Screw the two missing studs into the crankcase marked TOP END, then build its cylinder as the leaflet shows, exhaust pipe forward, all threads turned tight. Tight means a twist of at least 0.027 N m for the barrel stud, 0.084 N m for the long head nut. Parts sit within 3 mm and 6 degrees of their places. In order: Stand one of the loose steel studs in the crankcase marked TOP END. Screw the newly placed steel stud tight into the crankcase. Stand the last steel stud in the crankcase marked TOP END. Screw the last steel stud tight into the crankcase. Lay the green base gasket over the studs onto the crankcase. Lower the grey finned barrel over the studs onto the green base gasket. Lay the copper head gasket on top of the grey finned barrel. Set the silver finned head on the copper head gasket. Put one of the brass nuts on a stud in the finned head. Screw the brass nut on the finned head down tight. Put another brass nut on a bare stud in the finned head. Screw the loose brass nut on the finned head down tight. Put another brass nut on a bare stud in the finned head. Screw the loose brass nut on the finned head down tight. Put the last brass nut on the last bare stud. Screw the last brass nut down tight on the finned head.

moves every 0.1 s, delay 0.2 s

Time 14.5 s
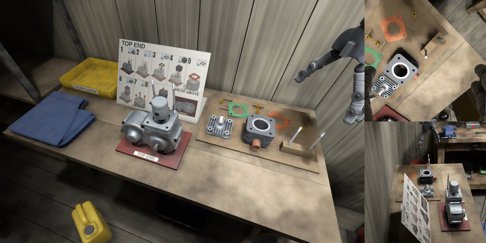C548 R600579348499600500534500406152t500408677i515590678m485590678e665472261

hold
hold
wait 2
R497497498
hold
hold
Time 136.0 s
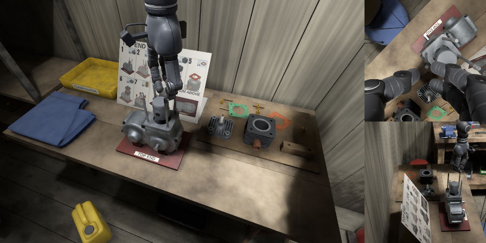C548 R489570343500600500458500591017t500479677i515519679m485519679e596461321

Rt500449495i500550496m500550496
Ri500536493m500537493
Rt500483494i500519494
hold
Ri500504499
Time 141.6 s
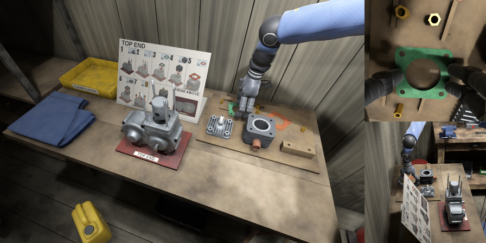C548 R565642401491600501486499401066t500454671i515543672m485543672e637507326

R499484499
R498483499
R499485500
R499488500
hold
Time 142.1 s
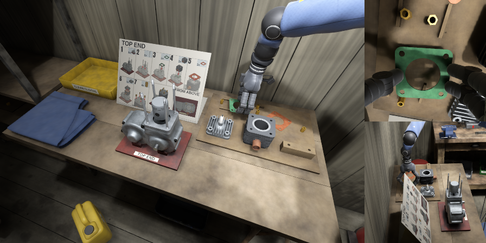C548 R565635401490600501486500401066t500454671i515543672m485543672e638503324

hold
R499498499
R499498499
hold
hold
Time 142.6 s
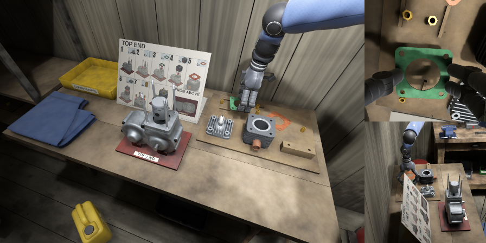C548 R565633401491600501486499401066t500454671i515543672m485543672e638501323

R494494497
R487486493
R478476489500501499500
R471467485500502499500e489481499
R466462482500503498500e486477498
R463459481e485477498
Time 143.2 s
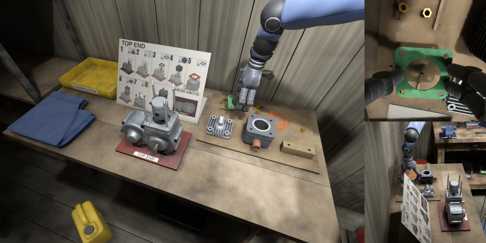C548 R560628399491600501485500401066t500454671i515543672m485543672e636499322

R462459480499502499500e483477499
R462458481499502499500e482476499
R462459481499503499500e480477499
R462458480499503499500
R462459480499502499500
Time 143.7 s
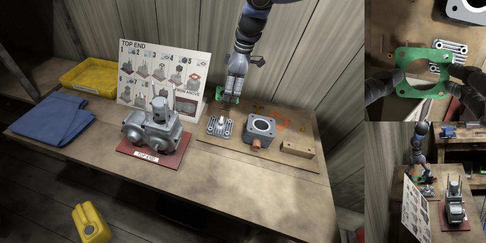C548 R543608389493600502481500402066t500454671i515543672m485543672e628485321

R462458480499502499500
R462459480499502498500e475476497
R462458480499502499500e474475496
R461459480499502499500e474476495
R462460480499503499500
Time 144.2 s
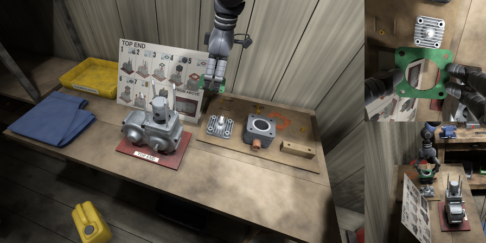C548 R524587379496600502476501403066t500454671i515543672m485543672e617472319

R459464479499503499500
R455473477499502499500
R451485475499502499500
R450494473499502498500e463493509
R452497474499502499500e464494508
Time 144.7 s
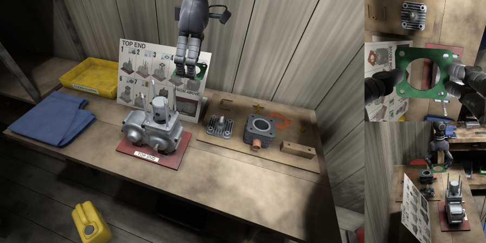C548 R503569368498600501472500404066t500454671i515543672m485543672e602460318

R456495476500502499500
R464496481
R473501485499501500500
R484506491499501500500
R492509496
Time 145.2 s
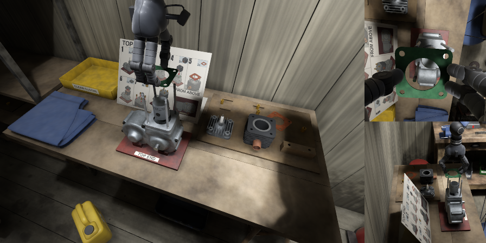C548 R481567356501600501469501405066t500454671i515543672m485543672e584457321

R497507498500501500500
hold
hold
hold
hold
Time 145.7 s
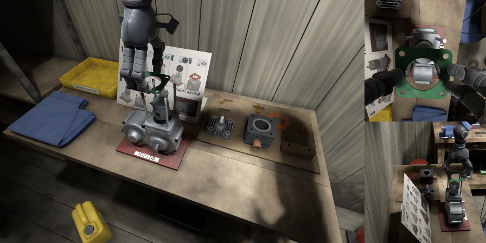C548 R477570354501600500467500406066t500454671i515543672m485543672e580458323

hold
R499499500
R499499501
hold
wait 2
R507501495500500499500
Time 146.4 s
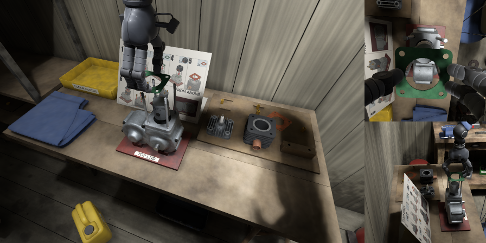C548 R477570354501600500467500406066t500454671i515543672m485543672e580459323

R514503492
R514504493500500499500
R508504496
R502504498
R499503499
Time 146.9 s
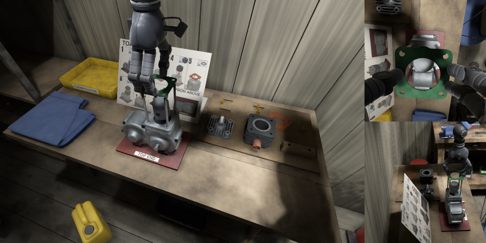C548 R482571352502600500467501406066t500454671i515543672m485543672e584459323

R498502499
hold
R499499499
hold
hold
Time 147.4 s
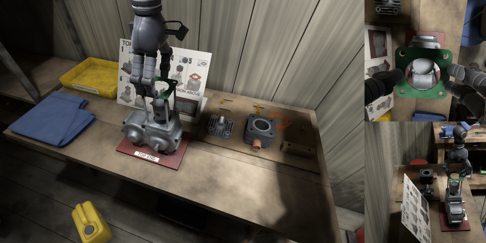C548 R482573352502600500467501406066t500454671i515543672m485543672e584460323

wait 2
R499502500
R499504500
R499505499e499502502
R498504499e499501501
hold
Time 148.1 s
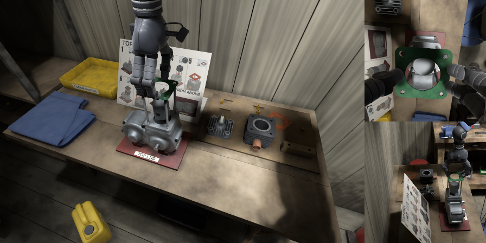C548 R482574352502600500467500406066t500454671i515543672m485543672e584460324

hold
R499499499
hold
R499500499
R498506499
R498512499
R499516499
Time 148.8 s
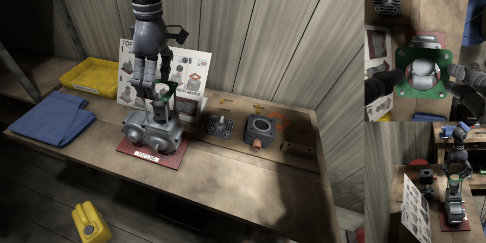C548 R482575352502600500467501406066t500454671i515543672m485543672e584460324

R499516499
R499516499
R499516499
R499516499
R499516499
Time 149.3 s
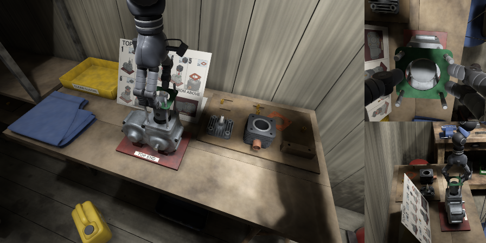C548 R482583352502600500467501406066t500454671i515543672m485543672e584465328

R499516499e498509507
R499515499e498508506
R498515498e498509507
R499516498e499511508
R499516499e499511508
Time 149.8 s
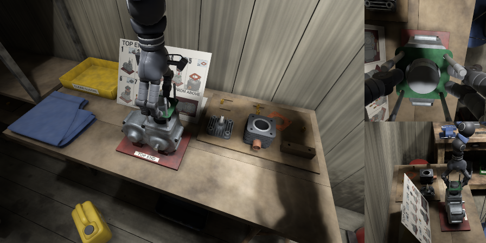C548 R482592352503600500467501406066t500454671i515543672m485543672e583469331

R499515500e499512508
R499512499e499509506
R499509499
R498505499
R498502499t500505499i500496499m500497499
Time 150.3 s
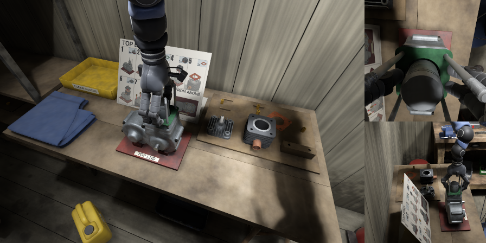C548 R482600352503600500467500406066t500454671i515543672m485543672e582474335

R499499499t500502500i500499500m500499500
R499496499t500499501i500501501m500501501
Rt500497504i500502504m500502504
Rt500496505i500503505m500503505
Rt500493504i500507505m500507505
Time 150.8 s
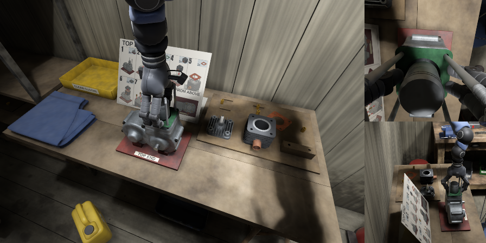C548 R482601352502600500467501406066t500454672i515543673m485543673e582475335

Rt500490502i500511503m500511503
hold
Rt500495500i500506500m500506500
R499497499
R499487499
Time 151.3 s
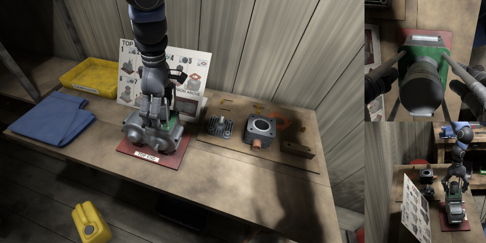C548 R482601352502600500467501406088t500444677i515554679m485554679e582474335

R499475499
R498460499
R499448500t500496500i500505500m500505500e504473478
R499439500t500487500i500513500m500513500e504468474
R503440500t500486500i500514500m500514500e507469473
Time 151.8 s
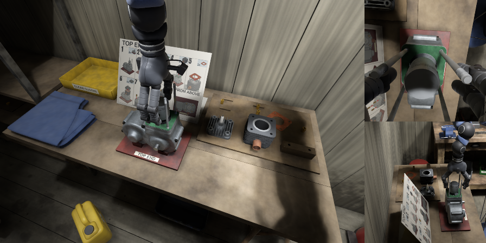C548 R482592352502600500467501406091t500442677i515556678m485556678e583470331

R522457502499500500500e522480476
R543479505
R557499506
R560512506500500500500
R556524505e547516492
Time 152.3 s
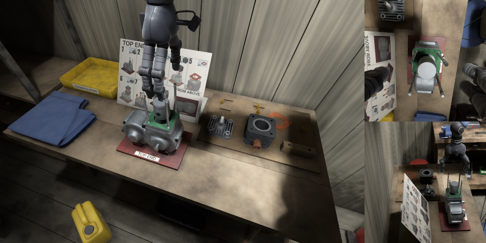C548 R492568354502600499467500406119t500428677i515570678m485570678e593457319

R552529505e543518493
R552532504e543520493
R553532504e544522492
R553532505500500500500e542523491
R553533505e542525490
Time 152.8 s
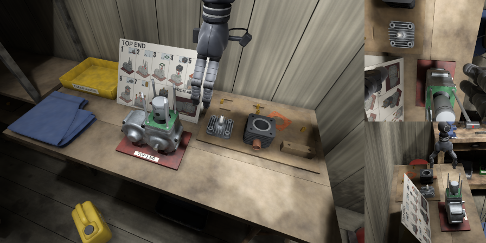C548 R521580357501600499467500405120t500428677i515570678m485570678e618465313

R553532505e540525488
R552531505e538525487
R551531504e537525486
R551531504e536525485
R548528504501500500500e532523484
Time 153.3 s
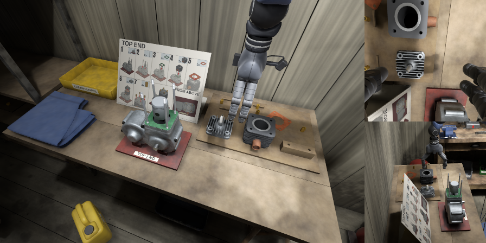C548 R549597360500600499468499405120t500428677i515570678m485571678e639478307

R541525504
R531523503
R520522501
R510518500
R503513500
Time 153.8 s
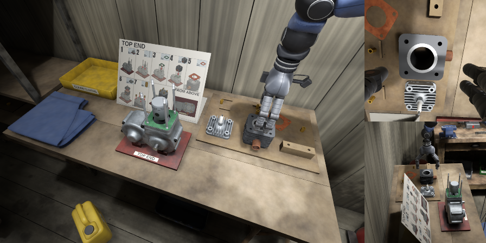C548 R572612362499600499468499405120t500428677i515570678m485571678e654489300

R499506500
hold
hold
hold
R499499499
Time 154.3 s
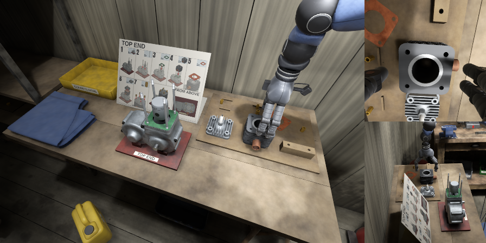C548 R575618363500600499468499405120t500428677i515570678m485571678e656493301

R499500499
R498509499e500505503
R497518499e499509507
R497521499
R498518499
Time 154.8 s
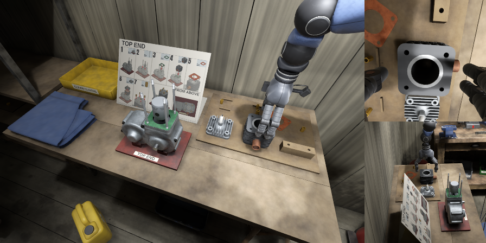C548 R575621363500600499468499405120t500428677i515570678m485571678e656494301

R499513498501501500500
R500508499
R499503499
R499502499
hold
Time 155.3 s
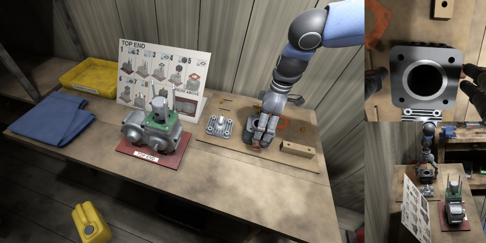C548 R575629363500600500467500406120t500428677i515570678m485571678e656498304

hold
Rt500508500i500497500m500497500
Rt500515500i500489500m500489500
Ri500489500m500489500
Rt500508500i500489500m500489500
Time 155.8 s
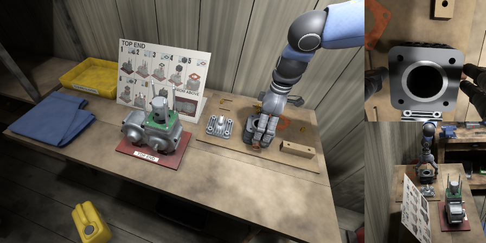C548 R575629362500600500467500406115t500431677i515569678m485569678e656499304

Rt500492500i500489500m500489500
Rt500497500i500497500m500497500
Rt500511501i500489500m500489500
Rt500527499i500480499m500480499
Rt500530498i500477498m500477498
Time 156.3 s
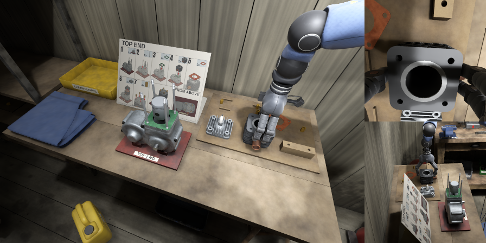C548 R575629362500600500467500406101t500435677i515558678m485558678e656499305

Rt500533496i500472497m500471497
Rt500533496i500471497
R498496500
R498492500
R498487500
R499482499
R498478499
R498474499
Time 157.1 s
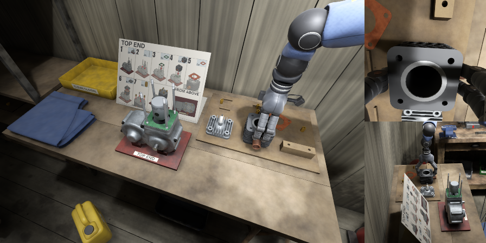C548 R574628362500600500467500406095t500439677i515556678m485557678e655499304

R498479499e499492495
R499486500e499495497
R499492499e499499499
hold
hold
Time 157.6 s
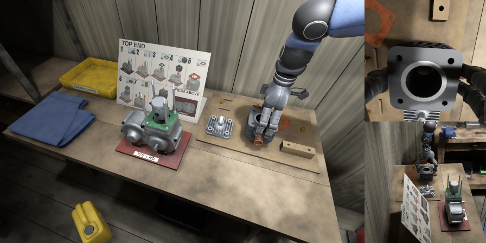C548 R574622362500600500467500406095t500438677i515556678m485556678e655495302

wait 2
R491486499
R483478498
R473466497e484483505
R466459497e480478506
R460454496e477475506
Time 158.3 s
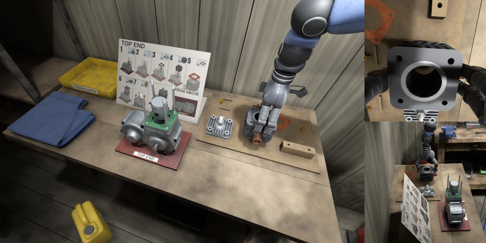C548 R571619362500600500467500406095t500438677i515556678m485556678e653493302

R459453496e475474505
R459451496e474475505
R459451497e474475504
R459452497e472474503
R458452496e471474503
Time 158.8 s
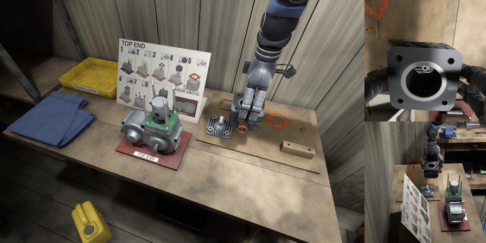C548 R553599360501600500467500406095t500439677i515556678m485556678e641480306

R459453496e472475501
R459452496e471475500
R459452496e470476499
R458452496e469476499
R458452496e464468492
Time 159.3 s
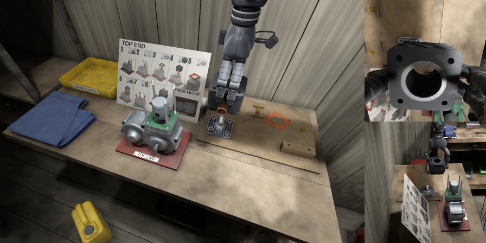C548 R532578359501600500467500406095t500438677i515556678m485556678e626466307

R458454496500499500500e461463486
R455459495e460470491
R450467495e460481500
R446480496e460490509
R445489496e458495513
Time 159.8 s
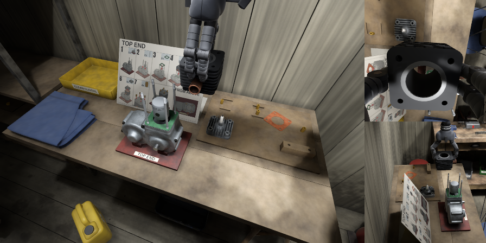C548 R510557357501600500467500406095t500438677i515556678m485556678e607450304

R448490495e461497512
R454488495e466496508
R463491495e473498507
R474497496e481501507
R486503498e491504507
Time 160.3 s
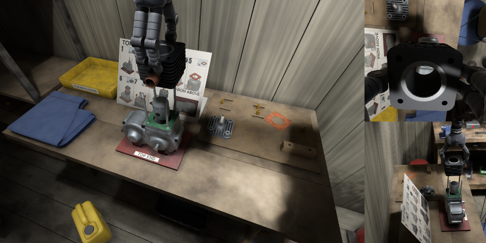C548 R484552354501600500467500406095t500438677i515556679m485556678e585446309

R494504500e498505506
R499501500e502503503
Re502501500
R500493498e502499499
Re501499499
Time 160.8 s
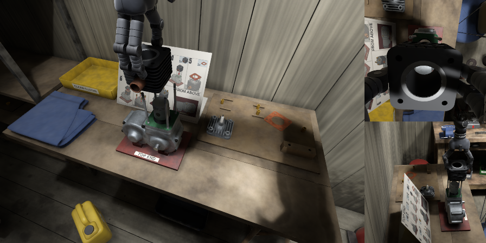C548 R477556354501600500467500406095t500438677i515556679m485556678e580448313

Re500499499
Re500499499
Re500499499
Re500499499
R503495497500501501500e508501499
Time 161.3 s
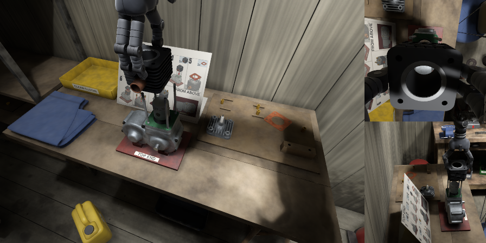C548 R477556354501600500467500406095t500438677i515556679m485556678e580448313

R512497495501501503500e521504498
R516499494501501503500e526506498
R512499496e517505500
R504498497e506502501
R499498499e501501501
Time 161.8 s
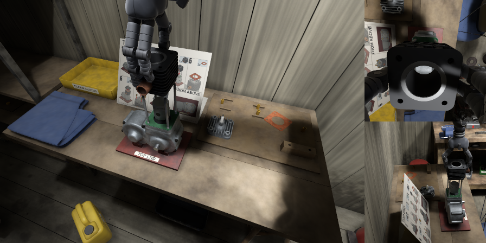C548 R482557353498600501466500406095t500438677i515556678m485556678e587450313

Re500500500
R499495499e500500499
Re501499499
Re500499499
Re500499499
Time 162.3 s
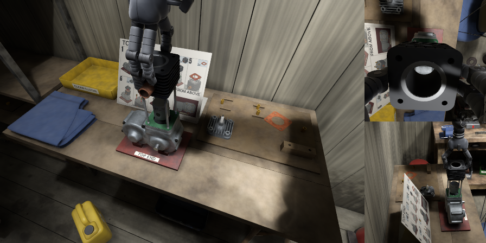C548 R483559352498600500466500406095t500438677i515556679m485556678e588451313

Re499500499
Re500499499
R498493498
R498493498
hold
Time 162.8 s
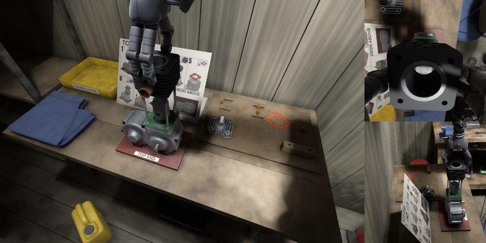C548 R483559352498600500466500406095t500438677i515556679m485556678e588451313

hold
R499494499e500500500
R499495500e499500500
R499497500e499501501
R499499499e500502502
R499500498e500502502
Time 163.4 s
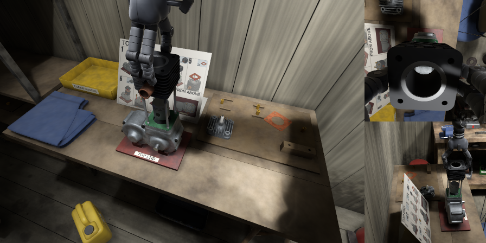C548 R483559353498600500466500406095t500438677i515556679m485556678e588451313

R499499499e500502502
Re499501501
Re499500500
R498494499500500500500e499499499
Re499499499
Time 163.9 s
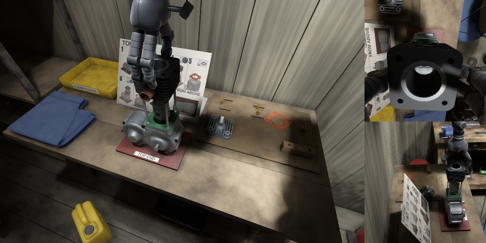C548 R483561353498600500466500406095t500438677i515556678m485556678e588452315

hold
hold
R499501498e501503503
R499508498e501507506
R499513499e500509508
R499512500e500508508
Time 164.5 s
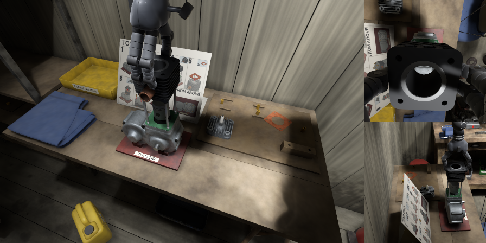C548 R483562353498600500466500406095t500438677i515556679m485556678e588453315

R498512499e500507508
R499513498e499508508
R499513499e499509508
R499512499e499509507
R499512499e499509508
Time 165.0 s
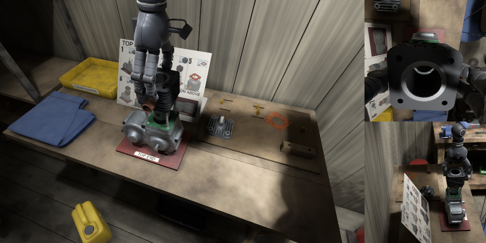C548 R483572352498600500466499406095t500438677i515556679m485556678e588457320

R499512498e499509508
R499512499e499508507
R499512499e498509507
R498512499e499509508
R499512499e499509507
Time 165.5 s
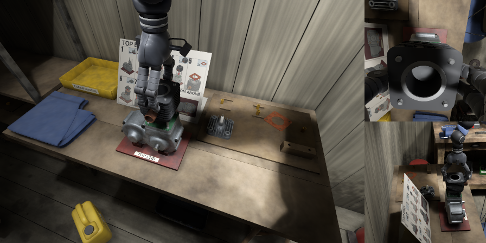C548 R483582352498600500466499406095t500438677i515556679m485556678e587462324

R499508499e499507505
R499503499e500505503
R499498499e500502502
R499502499t500526498i500479498m500479498e500501501
Rt500509500i500493500m500493500
